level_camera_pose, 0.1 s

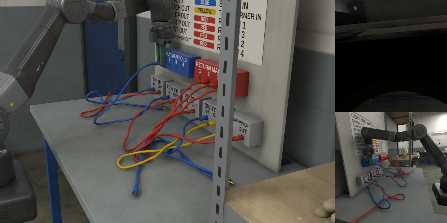R -23 285 1480, 1 100 2, 45 1 -89, 13. Base. Camera 498, 0 31 95, 100 -1 0
R494571620501600502545501411013 B500500500

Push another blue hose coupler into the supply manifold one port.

R495571620501600505544504410000
